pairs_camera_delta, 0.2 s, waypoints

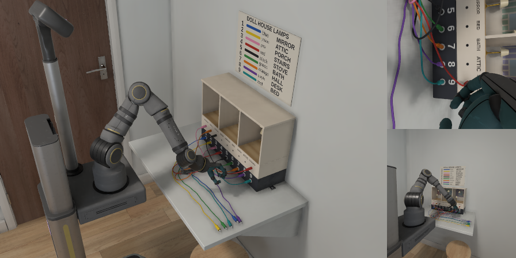R 124 222 1670, 52 84 17, 60 -50 63, 9, tips 15 24 90, 14 55 91, 6 36 62. Base. Camera 1189, 0 -84 -54

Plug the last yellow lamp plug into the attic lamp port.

position x=+11 y=+41 z=-45 rotation rx=+1.7 ry=+8.6 rz=+3.6 grip=+1 thumb thumb_x=+0 thumb_y=+1 thumb_z=+0 index index_x=+0 index_y=+0 index_z=+0 middle middle_x=+0 middle_y=+0 middle_z=+0 | base forward=+0 left=+0 turn_left=+0.0
